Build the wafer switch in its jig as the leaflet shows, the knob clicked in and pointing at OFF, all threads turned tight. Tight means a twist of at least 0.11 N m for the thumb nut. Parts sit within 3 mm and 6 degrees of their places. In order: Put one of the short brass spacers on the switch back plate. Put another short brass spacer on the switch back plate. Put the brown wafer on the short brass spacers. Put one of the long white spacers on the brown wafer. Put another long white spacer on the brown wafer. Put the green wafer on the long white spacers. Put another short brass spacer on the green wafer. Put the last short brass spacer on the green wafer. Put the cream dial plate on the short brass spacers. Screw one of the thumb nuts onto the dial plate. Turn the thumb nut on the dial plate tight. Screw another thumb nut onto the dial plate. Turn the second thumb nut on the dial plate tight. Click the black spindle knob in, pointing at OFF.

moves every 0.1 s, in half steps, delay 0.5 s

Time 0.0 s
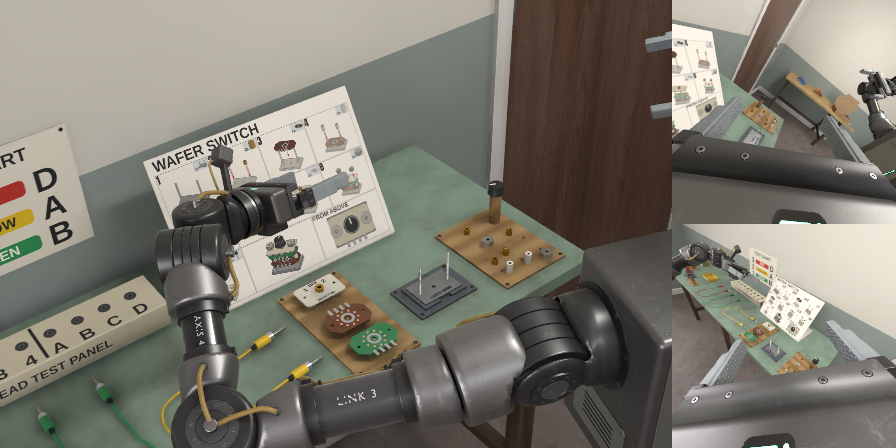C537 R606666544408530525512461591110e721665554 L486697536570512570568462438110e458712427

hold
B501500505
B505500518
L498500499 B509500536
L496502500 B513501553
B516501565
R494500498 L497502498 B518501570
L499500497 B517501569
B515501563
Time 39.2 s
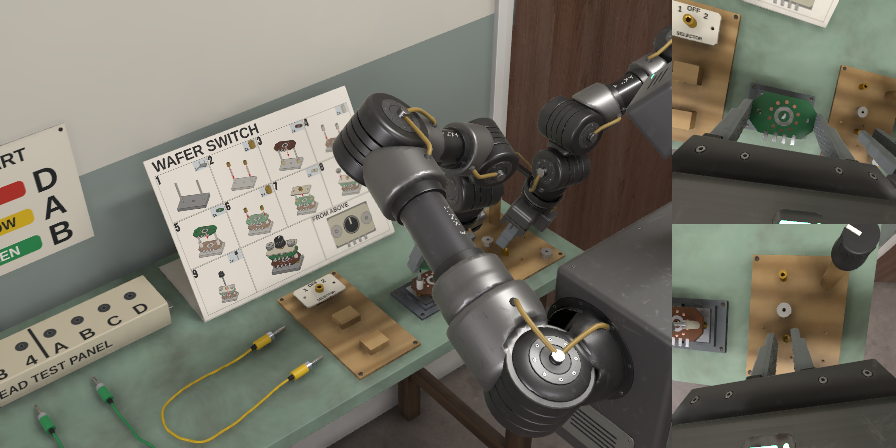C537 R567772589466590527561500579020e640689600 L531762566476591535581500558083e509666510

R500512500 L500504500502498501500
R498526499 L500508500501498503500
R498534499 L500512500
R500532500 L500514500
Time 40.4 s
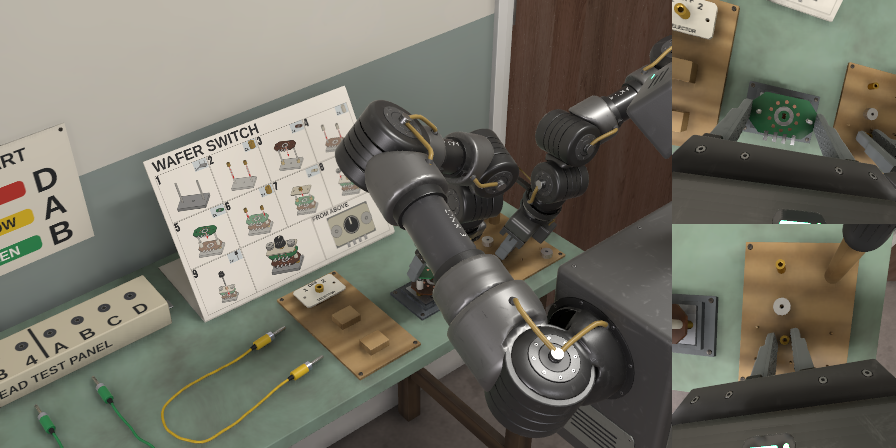C537 R567779589466590527561500579020e639694600 L531767566474590535581501559083e509670512

L500500500
hold
hold
L500500500500500500517
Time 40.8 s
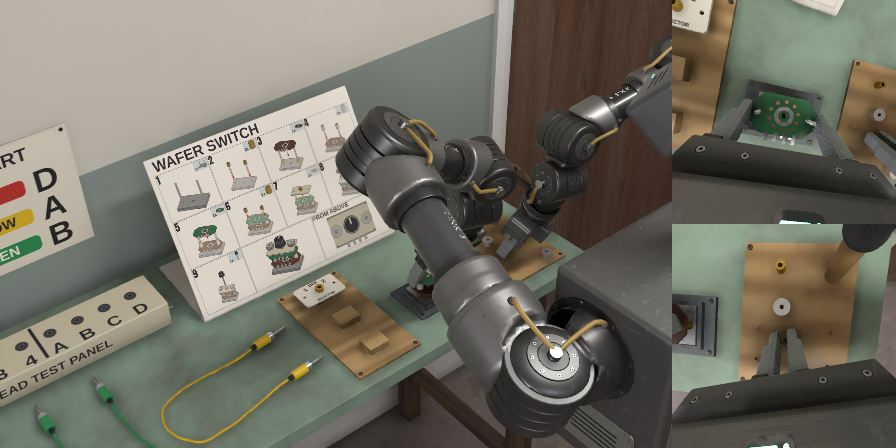C537 R567779589466590526561500579011e639694600 L531771566474590535581501559083e509672513

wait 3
L500486500
L500462500
L494436498
L483418496
R501488498 L458428492
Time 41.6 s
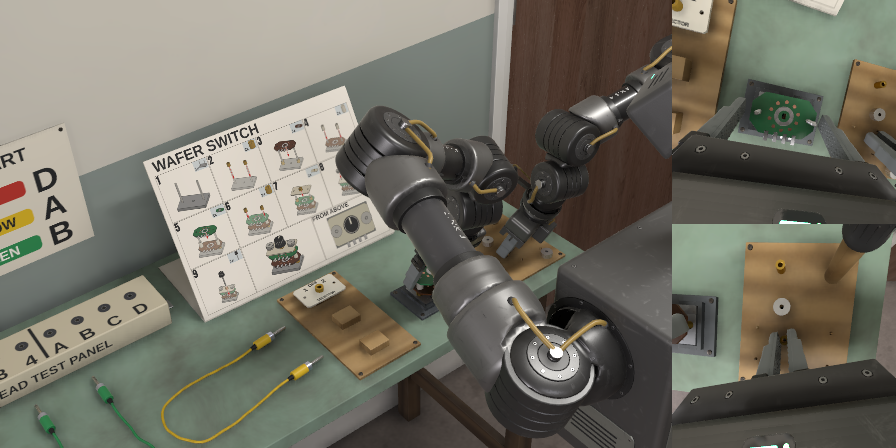C537 R567779589466590527561500579011e639694600 L531771566474590535581501559100e509673513

R498468499e501470498 L422460488502500501500e445468453
R488444492500498500500e492452495 L395494483e426492448
R471428482500496500500e476440489 L386510482e420506447
R449428468500492500500 L386516482503500499500e424518449
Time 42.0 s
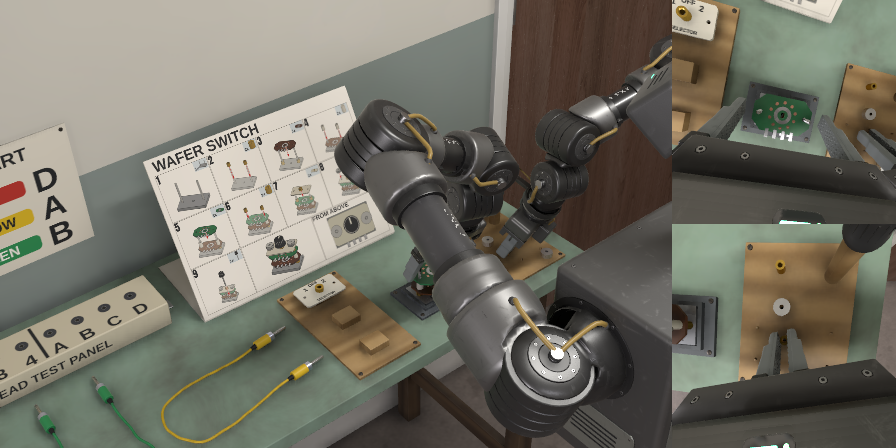C537 R567779589466590526561500579011e639694600 L531765566474590535581501559100e509668511

R433440457500490500500 L388518483
R422458448500490500500 L390520482502500501500
R414470445500490500500 L388524483502500501500
R412482441500488500500 L389524484
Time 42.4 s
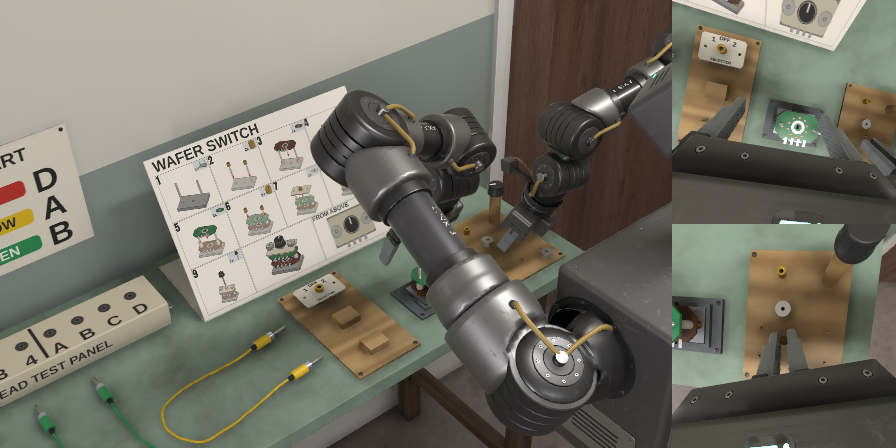C537 R566774589465590526561500579011e639689600 L518755564474590535581501559100e499661503

R412488441500488500500 L390524482502500501500e438542441
R412494441500488500500 L404524484502500501500
R413498442500490500500 L423522486
R424502449499492502500 L452514493
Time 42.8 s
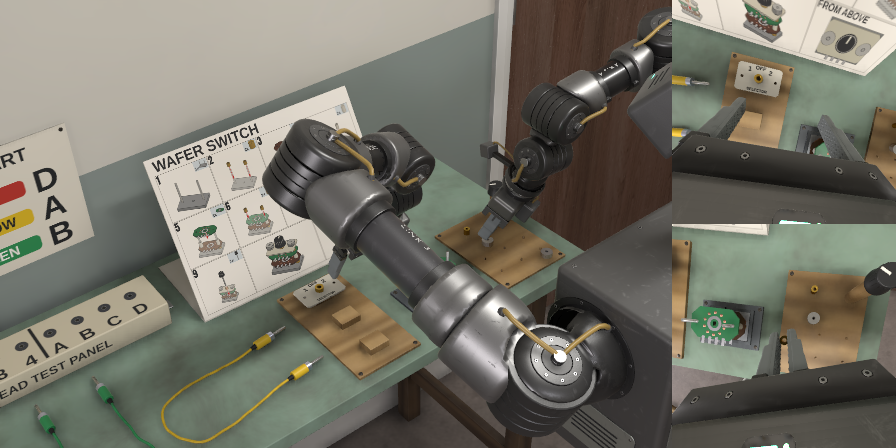C537 R554761581464590524556500583011e627680596 L496759561474589536581500559100e485665492

R442506461499494502500e444500462 L479506499
R465504477e467500477
hold
R497500498
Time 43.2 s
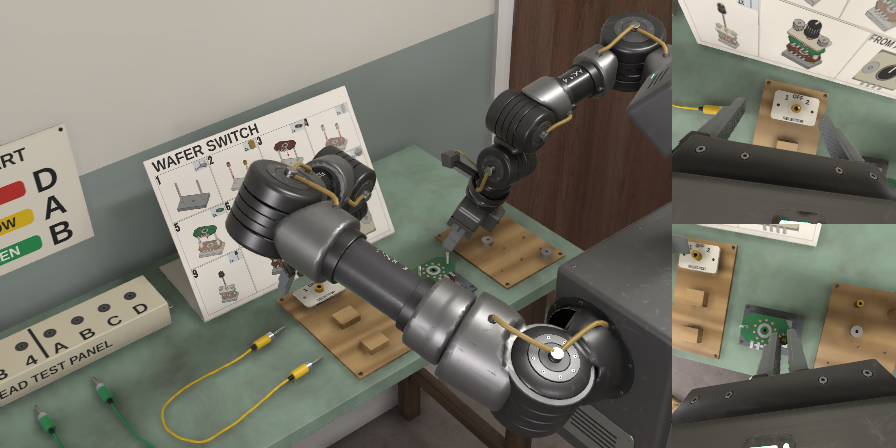C537 R537759570463590521550500587011e610679588 L475764557473589537581500559100e473673481

L501500498
hold
hold
hold
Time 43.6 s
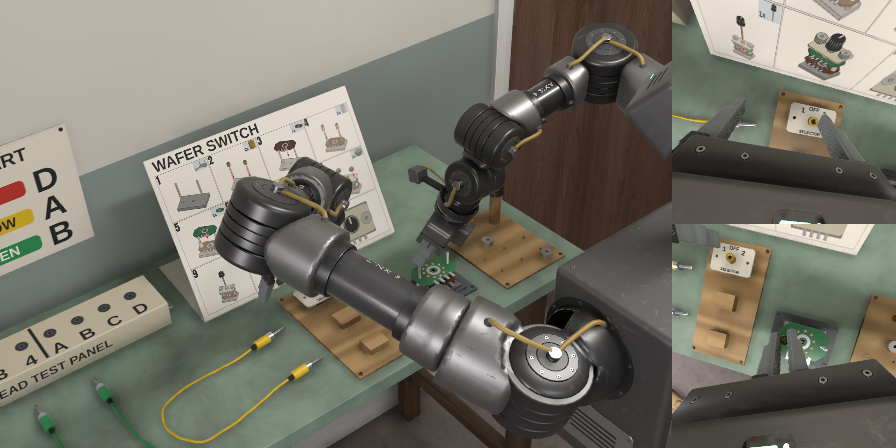C537 R525760562462590519546500589011e599679581 L468766557473589537581500559100e471675479

R503504499
R503510499
R502520501
R500528500
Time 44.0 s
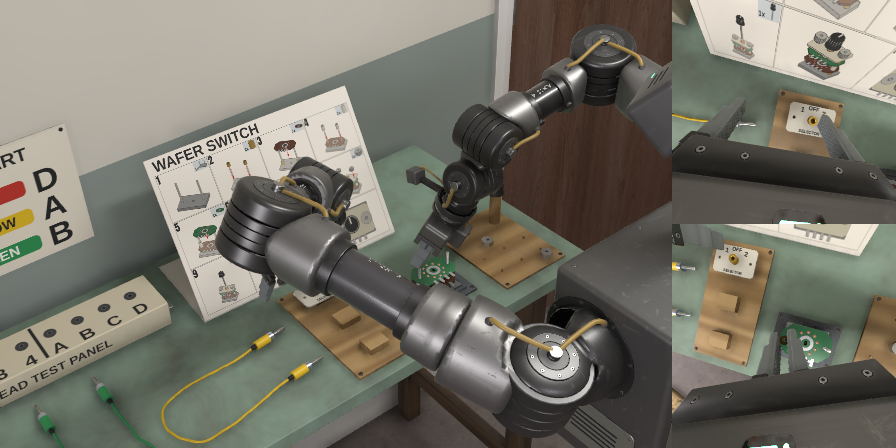C537 R524760561461590519546501589011e599680581 L469766556473589537581500559100e471675479

R500532500
R501530498
R500518500
hold
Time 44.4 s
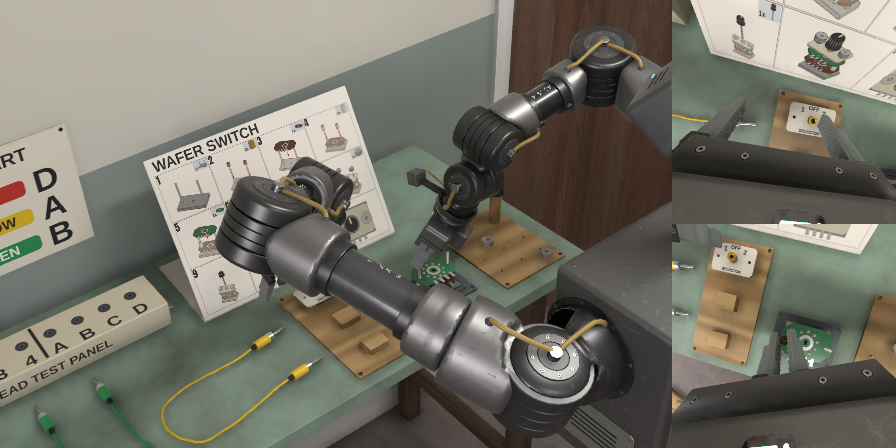C537 R524761561461590519546501589011e599680581 L469766556473589537581500559100e471675479

hold
hold
R500500500500500500510
R500500500500500500509
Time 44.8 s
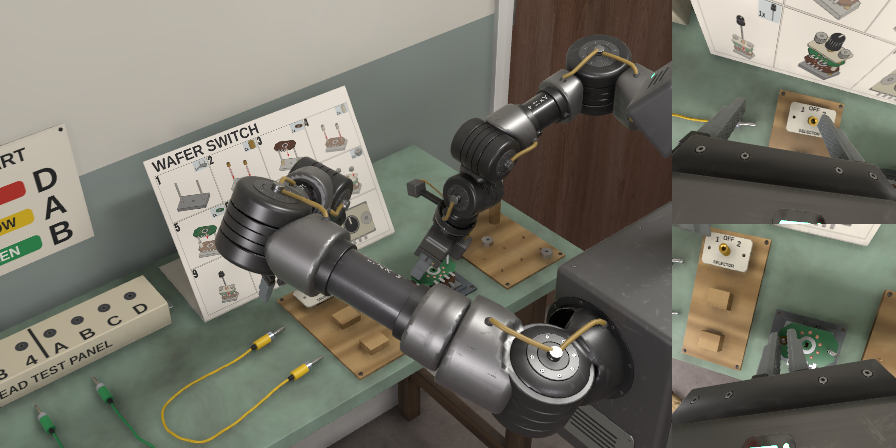C537 R524767561461590519546501589011e598684581 L469766556473589537581500559100e471675479

hold
hold
R507488500500502500500
R517468499500506500500
R531450518502516501500
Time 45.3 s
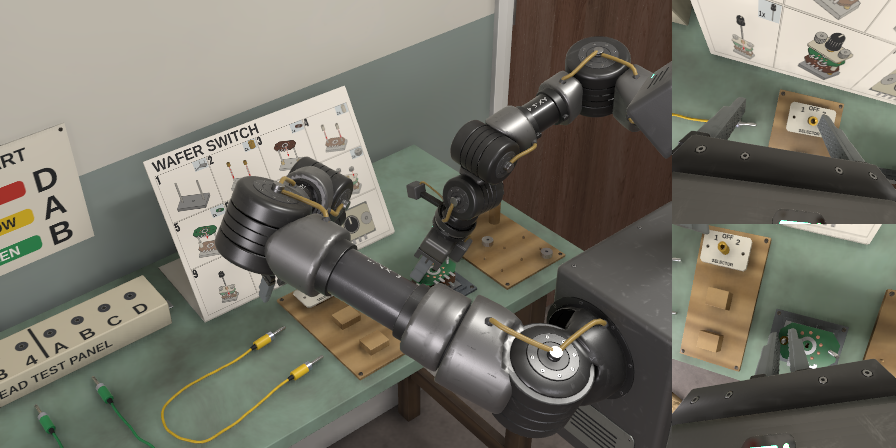C537 R524767561461590519546501589020e598685581 L469766556473589537581500559100e471675479

R546446546502528501500e532442509
R555452578502538501500e545434512
R556466595500540500500e549450517
R554482601500540500500e548476521
R552496604500540500500e541478517
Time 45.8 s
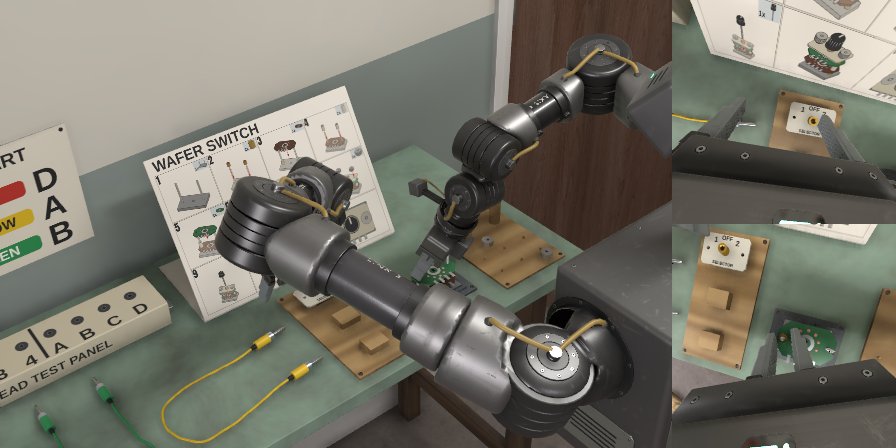C537 R526765561462590520547501588020e599683582 L469766556473589537581500559100e471675479

R550510603503540499500e534488514
R549522602503542499500e530504517
R543542592502540501500e517530518
R536562580502538501500
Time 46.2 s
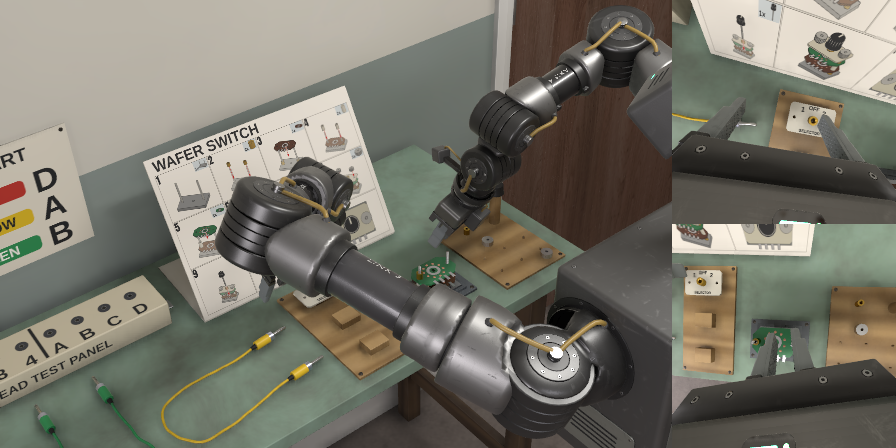C537 R535756574466590529565500576020e606672584 L469766556473589538581500559100e471675479

R526572559503530499500
R515566533
R506546513
R502522501
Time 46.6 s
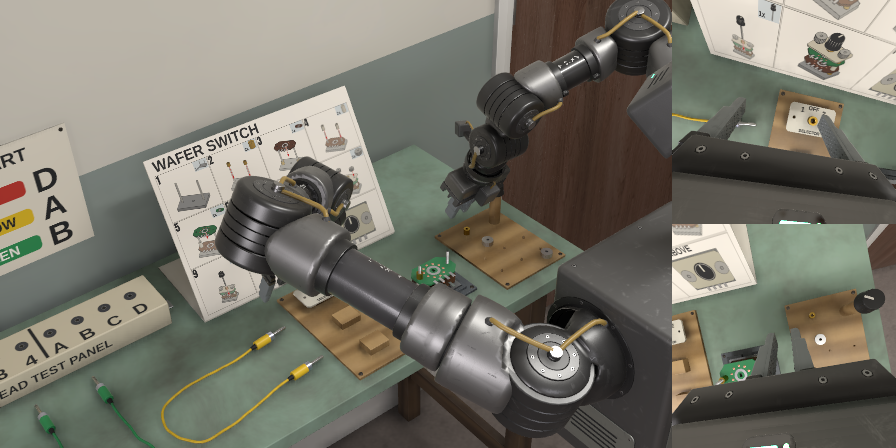C537 R545757594475589537584500555020e614671588 L469766556473589538581500559100e471675479

hold
hold
hold
R500512500499500502500
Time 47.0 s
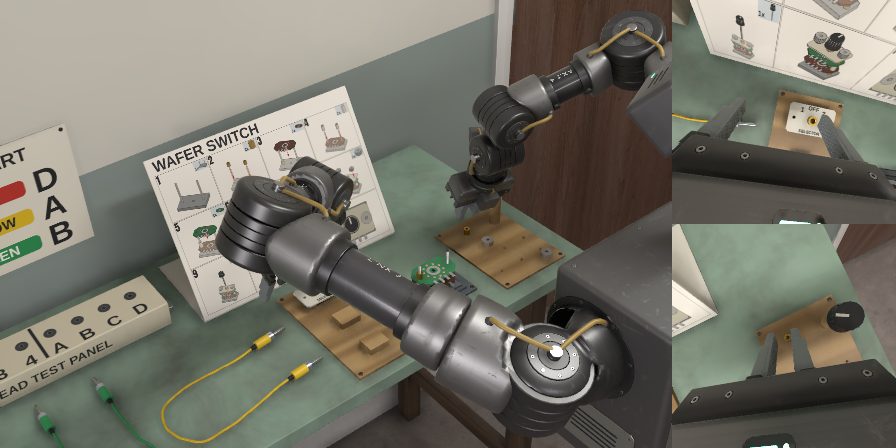C537 R551769607484589542593499537020e614680590 L469766557473589537581500559100e471675479

R500526500
R500534500
R500530500
R500520500
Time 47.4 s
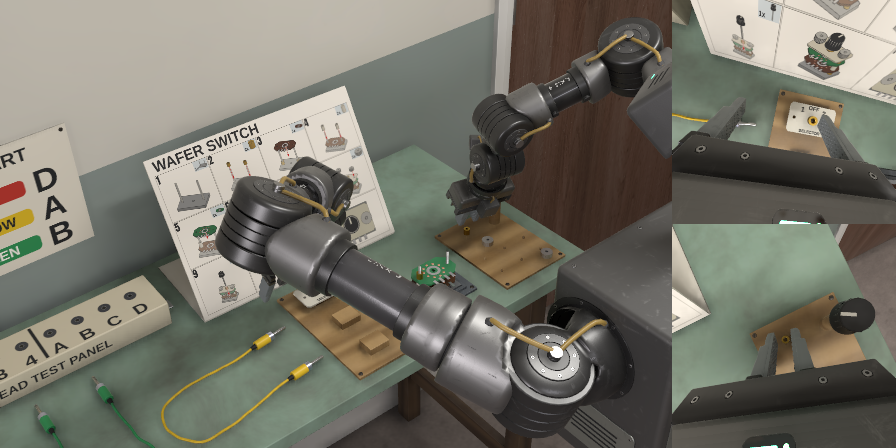C537 R551772607483589543593499537020e614682591 L469766556473589537581500559100e471675479

hold
hold
R501500498500500500488
hold
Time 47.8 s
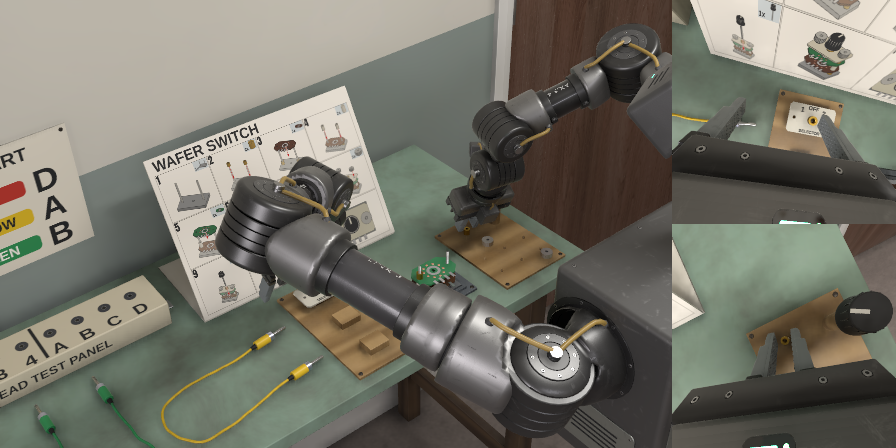C537 R551777607483589542593500537020e614685591 L469766556473589537581500559100e471675479

R500500500
hold
R498496499 L503500502
R497476493500496500500 L513506509
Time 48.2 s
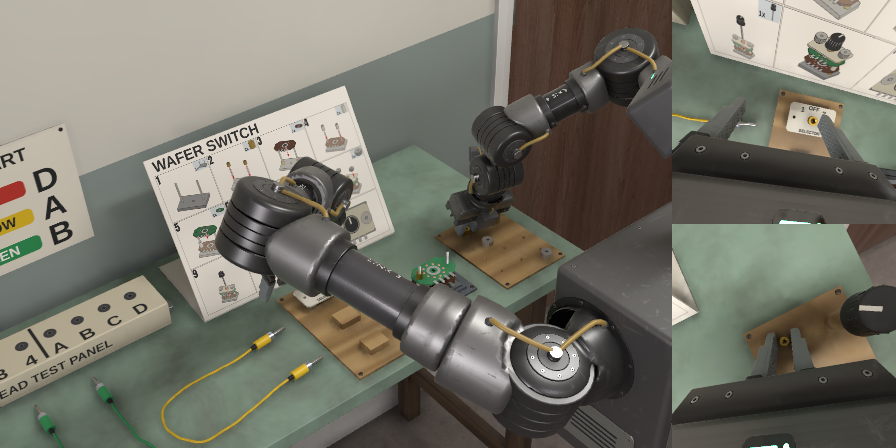C537 R551779607483589542593500537020e614687591 L469766556473589537581500559100e471675479

R494452484500490500500 L524512518
R485434460500480500500 L539522528
R474430433500468500500 L548524533
R464438411500460500500e489446481 L544524531
R464450401500460500500 L531516522
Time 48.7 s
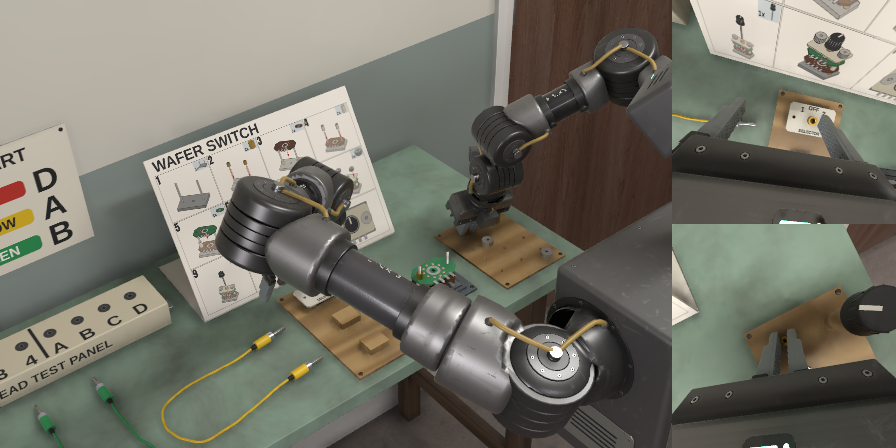C537 R551779607483589542593500537010e614687591 L469766557473589537581500559100e471675479

R462464393498460499500 L517510511
R461474394498462499500 L507504504
R468488413500472500500
R475496434500482500500
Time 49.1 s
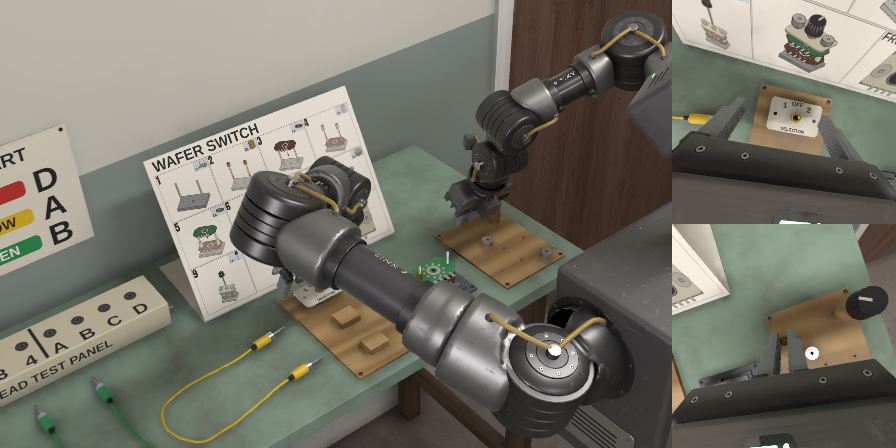C537 R548768600477589540587500549010e614679590 L476769561473589537581500559100e474678485

R487502465500492500500
hold
hold
hold
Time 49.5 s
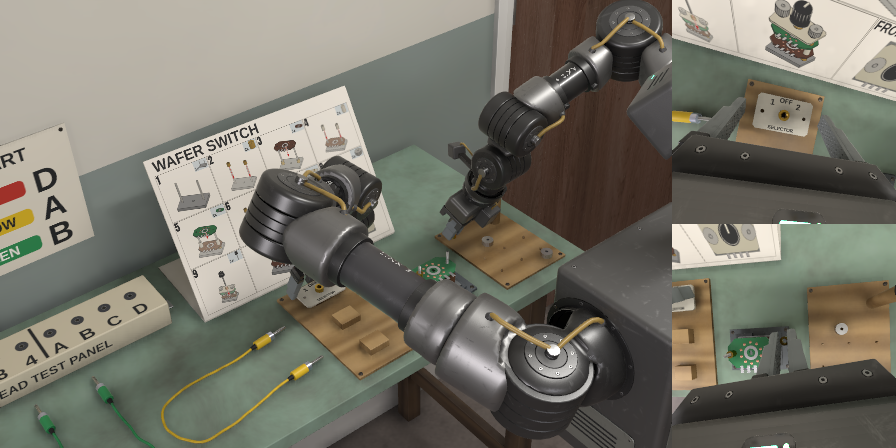C537 R540759577467589531569500572010e610672586 L480772564473589537581500559100e477680489

hold
hold
R501504498 L500512500
R501510498 L502524501
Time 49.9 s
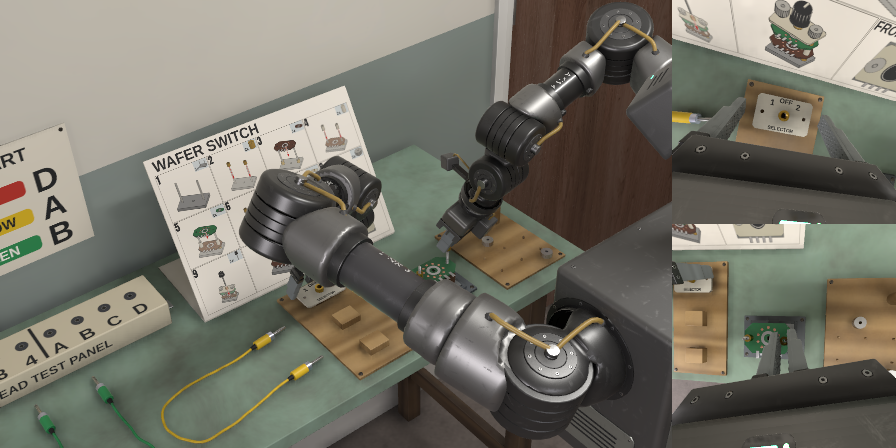C537 R537759571466589530565500576010e605671583 L480772564473589537581500559100e477680489

R501520498 L503532499
R500528500 L500526500
R500532500 L501518498
R500530500
R500518500
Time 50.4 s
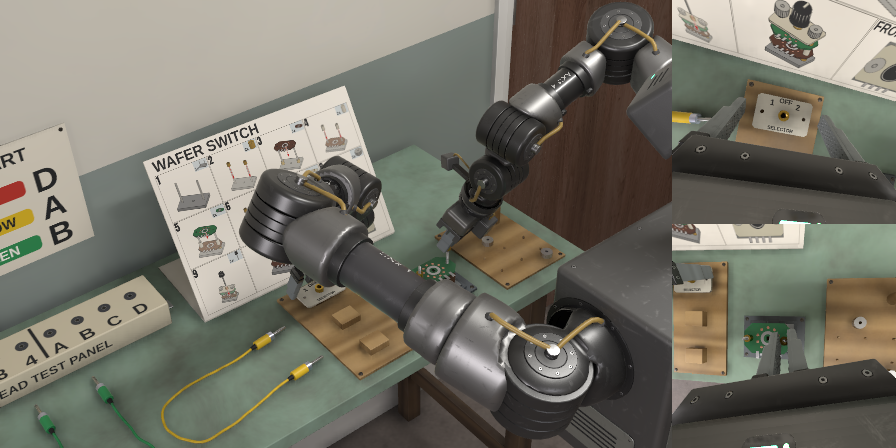C537 R537760571465589530565500576010e605672583 L480772564473589538581500559100e477680489

hold
hold
L500500500500500500479
hold
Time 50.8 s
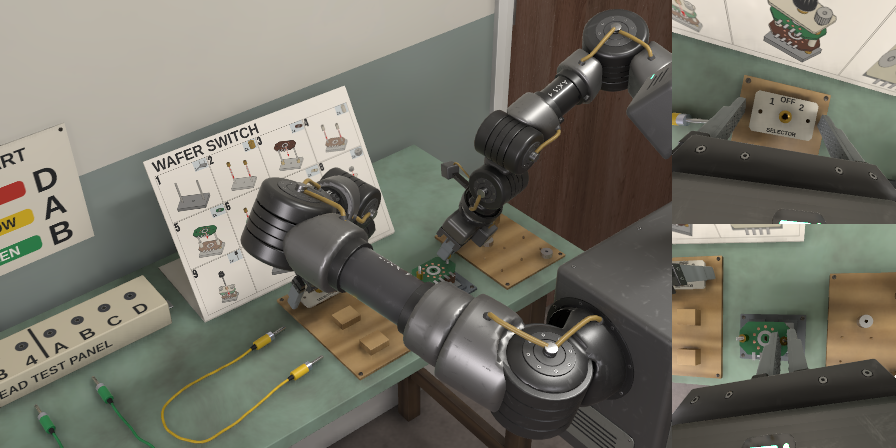C537 R537765571466589530565500576010e604675583 L480778564473589537581500559100e477684490

hold
hold
hold
hold
hold
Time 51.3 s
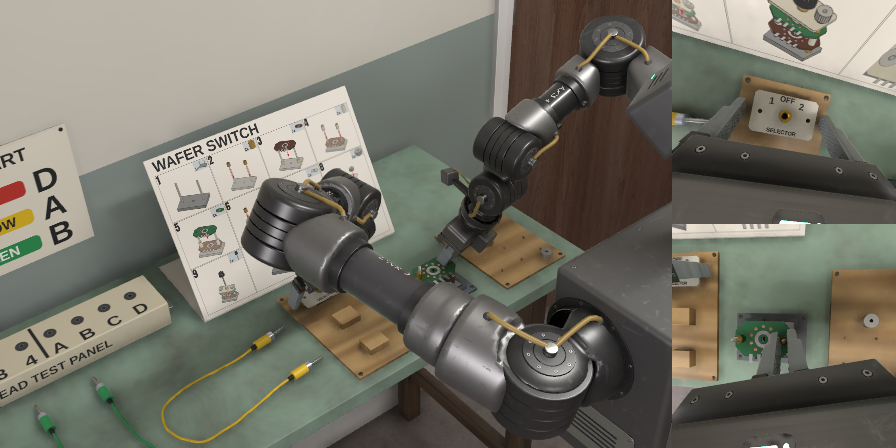C537 R537767571465589530565500576010e604677584 L480778564473589537581500559100e477684490

hold
R500500500500498500509
hold
R501500498500500500500
R501500498
R505492496500496500512
R514478493499486497500
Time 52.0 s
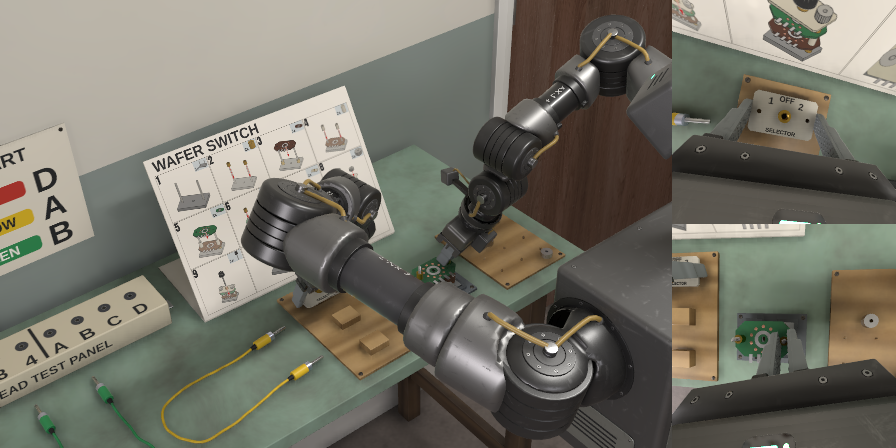C537 R537767571465589530565500576010e604677584 L480778564473589537581500559083e477684490

R529470492495468492500e548470521
R544476497491444487500e580478539
R557488508491426485500e597494548
R565498513492418483500e596502543
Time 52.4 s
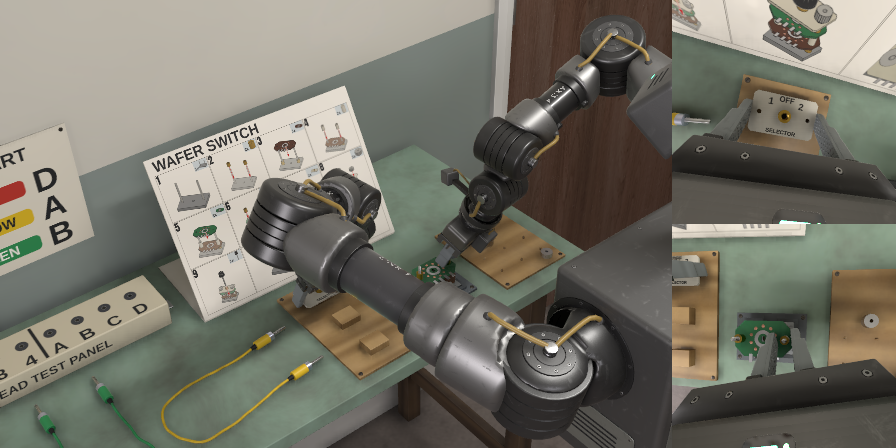C537 R537767571465589530565500576019e604677584 L480778564473589537581500559083e477684490

R566504516496418481500e578502531 L502486501
R564506515499418480500e559496519 L500460500
R563508517502418482500e541490510 L510430499
R565510518505418482500 L532412499
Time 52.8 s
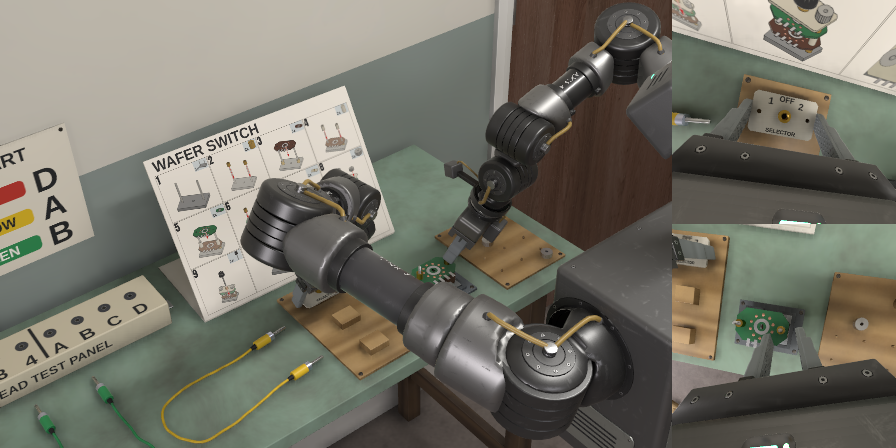C537 R541763570465591523554499584031e612673587 L480778564473589537581500559083e477684491

R567510521507418481500 L561408501e531430510
R566512523509418482500 L586422503e544438524
R565514525511418483500 L604440505e554448534
R563518528513418487500 L614456504e561460542
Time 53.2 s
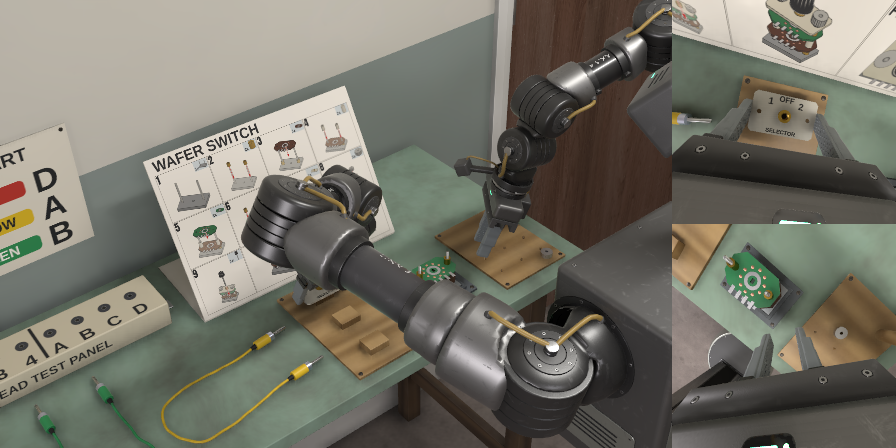C537 R555763573471596499495500600031e628673594 L480775565473589538581500559083e477682490

R560518529515418488500 L615470505e568468546
R561520527516420489500 L619484503
R555522526514436493500 L617504503
R545528522509464496500 L609528503
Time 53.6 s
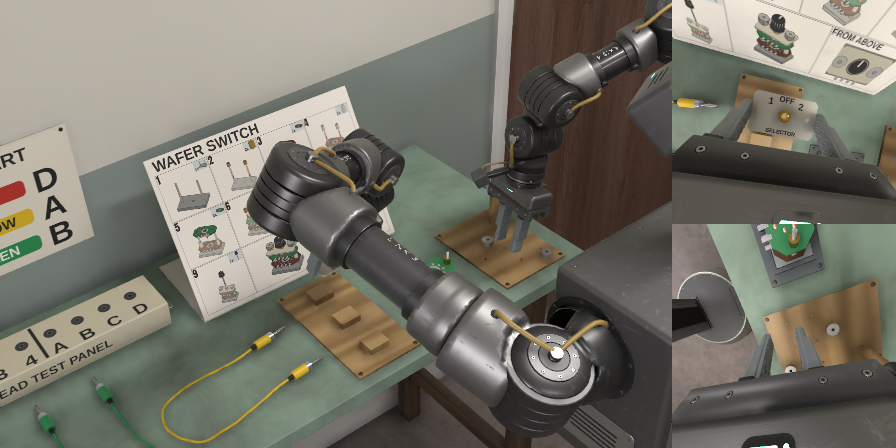C537 R566765576484598491450500586031e632670594 L488760565473589538581500559083e482669491

R531528515e520524513 L589548502
L558556502
R503504502500500500500 L526544500
R498498499 L506522499
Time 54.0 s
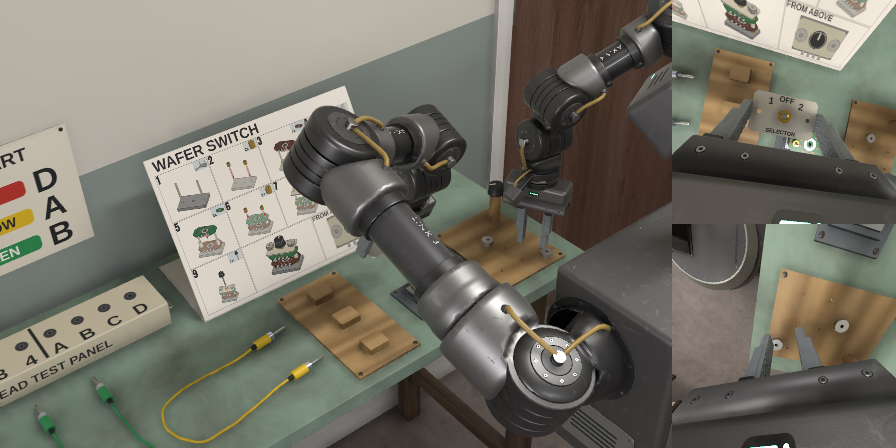C537 R579769582498600496409500541031e633667593 L512752566473589538581500559083e495663500

hold
hold
hold
hold
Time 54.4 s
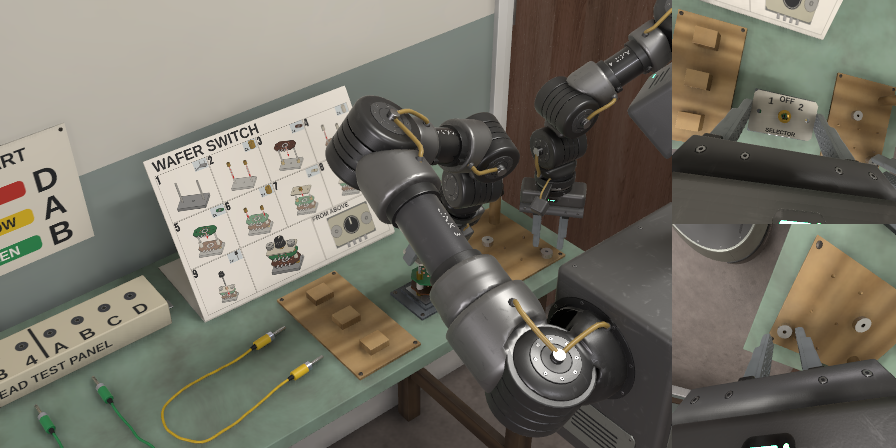C537 R586773585500600500403500525031e636670595 L530759566473589537581500559083e506667510

hold
hold
hold
R500510500 L500504500
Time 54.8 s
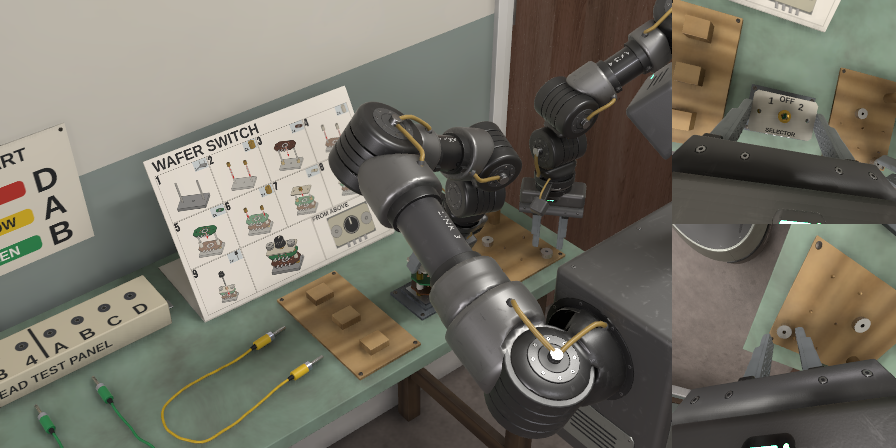C537 R586773585500600500403500525031e636670595 L531762566473589537581500559083e507670511

R500522500 L502510501
R500528500498500499500 L502514501
R498522499 L500514500
R498514499 L500516500
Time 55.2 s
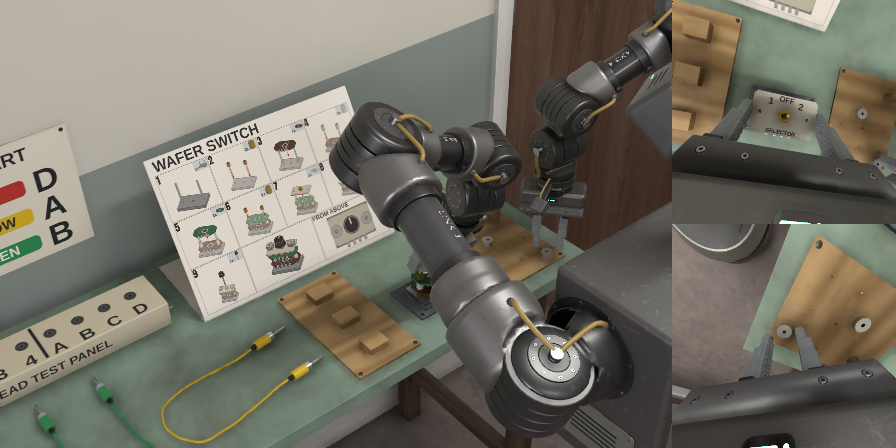C537 R586773585500600500403500525031e636670595 L531762566473589537581500559083e507669511

L500516500
R500500500 L500510500
hold
hold
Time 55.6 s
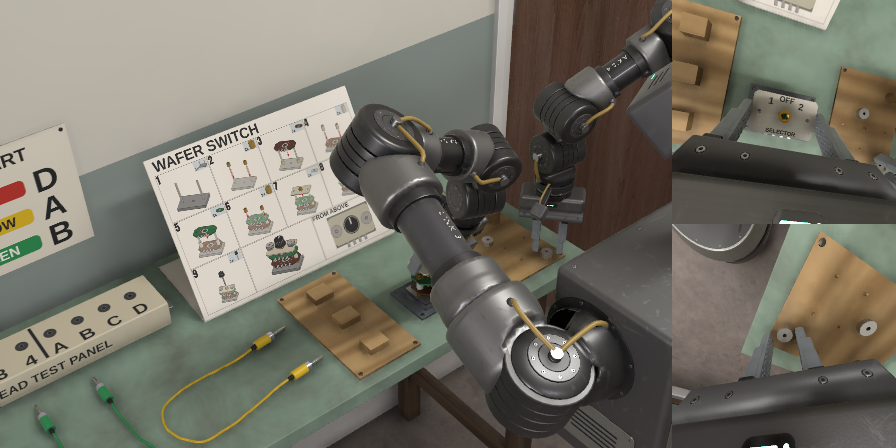C537 R586777585500600500403500525031e636672596 L531764566473589537581500559083e507671511

R500500500500500500484 L501500498
hold
hold
hold
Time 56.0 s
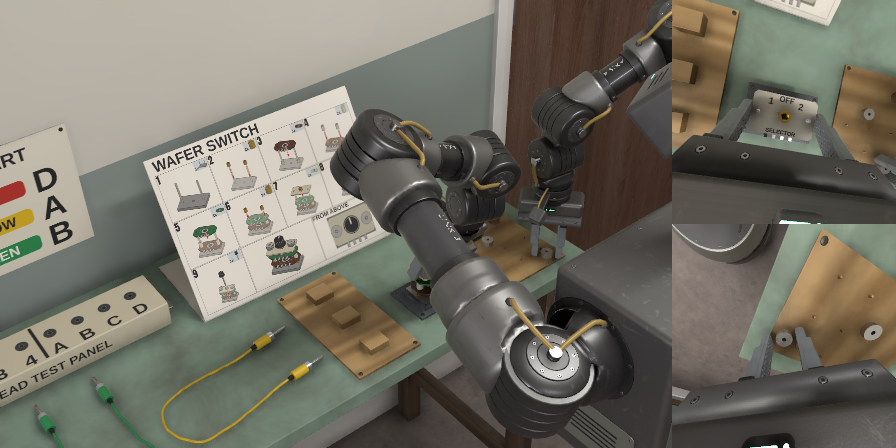C537 R586778585501600500403501525031e635674596 L531767566473589537581500559083e507673512

hold
hold
hold
hold
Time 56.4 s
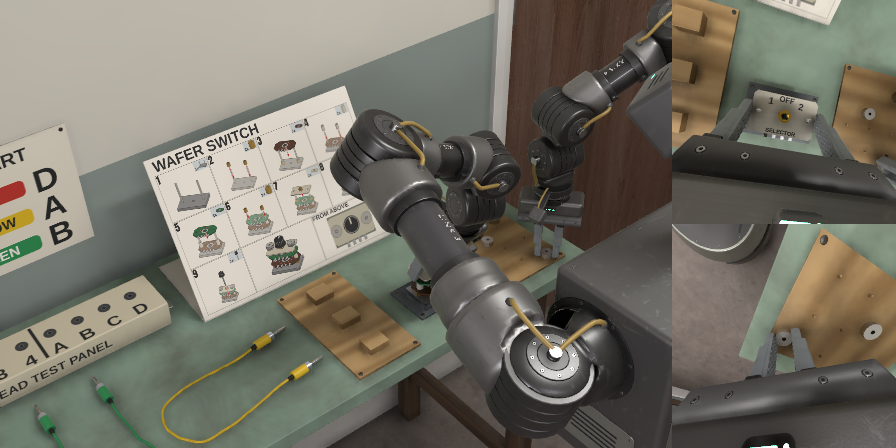C537 R586778585500600499403501525020e635674596 L531767566473589537581500559083e507673512

L500500500500500500517
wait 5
L503488495
L509466487
R498488499 L505446470
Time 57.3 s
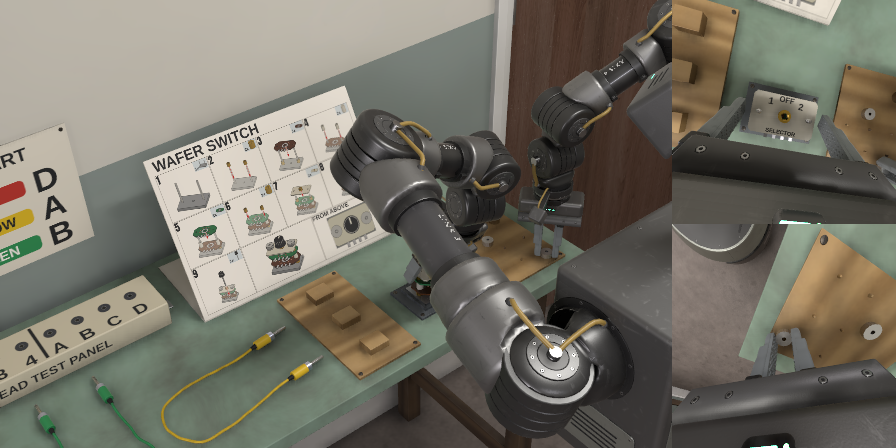C537 R586778585500600499403501525020e635674596 L531767566473589537581500559100e507673512

R493466496500498500500 L490438453e483442468
R476446489502492501500 L462446437498498499500
R452434479500482500500 L434462432497498498500
R428436471500474500500 L415480429
R411442465500470500500 L405490430497498498500
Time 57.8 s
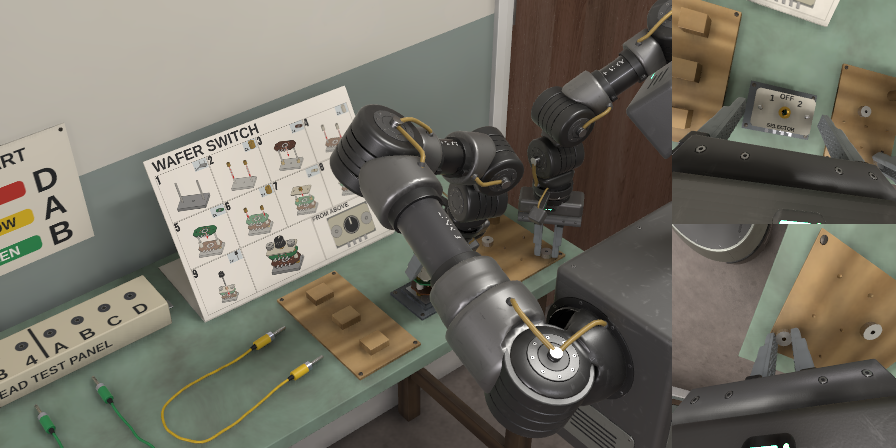C537 R586778585501600499403501525020e635674596 L532764565473589537581500559100e507671511

R408456462500470500500 L407494431497498498500
R406462461500470500500 L410494433e421494412
R406468461500470500500 L410494433497500498500
R404472460500470500500 L407496434
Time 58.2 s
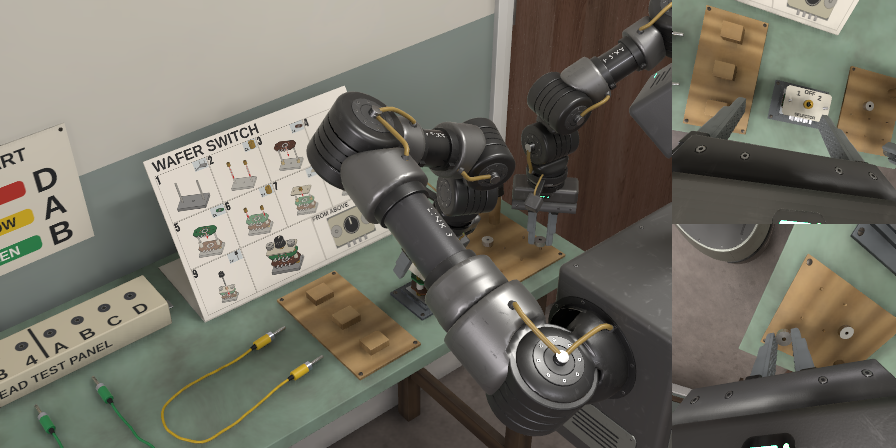C537 R580768583500600500402500518020e633668594 L524753553473589536581500559100e500661503

R402478461500470500500 L405498432497498498500
R398482459500470500500 L407500434496498500500
R400486460502472501500 L418502443e453514406
R404490460502472501500 L438502456e468512427
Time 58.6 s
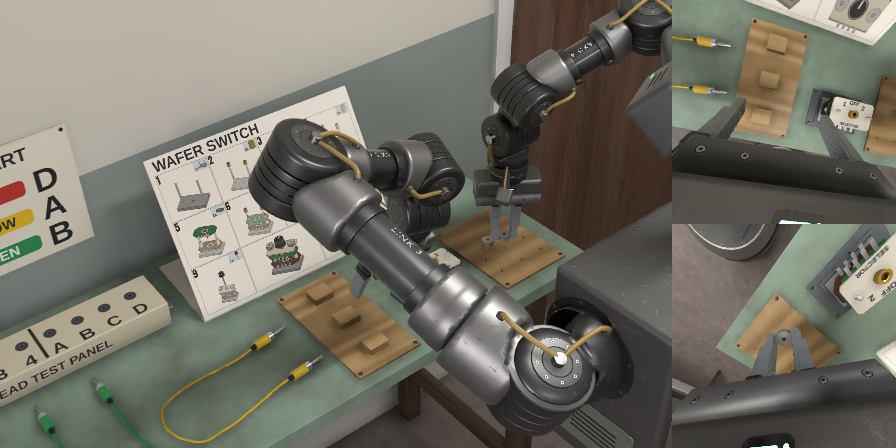C537 R562759575500600500400500497020e618662586 L506752539474590535580500560100e483660487

R416494465499476502500 L461502472e478506448
R433498474499486502500 L483500489e491504477
R458500485499494502500
R481500493 L502500501
